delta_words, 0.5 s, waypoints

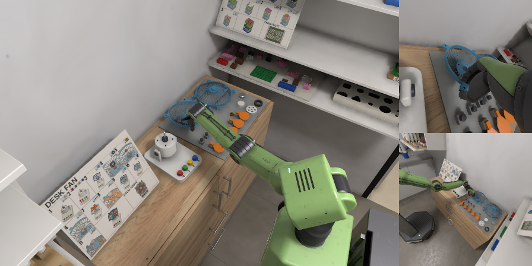R -29 1163 1088, 1 100 0, -16 0 99, 21, tips 15 29 124, 24 64 126, 6 65 125, -10 41 58. Base. Camera 2041, 1 74 67, 100 -1 0

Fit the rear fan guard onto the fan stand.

R left 1 up 15 tipaway 0 close 15t503522493i499488496m499487495r499502498 B500500500
